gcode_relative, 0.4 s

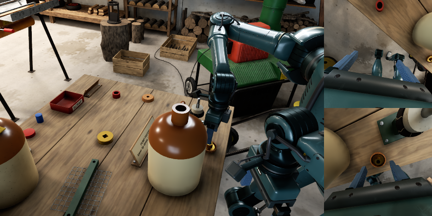R 337 -163 70, 1 0 -100, -53 -85 0, 66. L 358 202 200, 0 0 -100, 0 -100 0, 110. Base. Camera 607 493 665, -11 -80 -58, -99 10 4

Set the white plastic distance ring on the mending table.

T1 G91 G1 X2.6 Y-7.5 Z81.7 A0.1 B-0.1 C0.0 S62.6
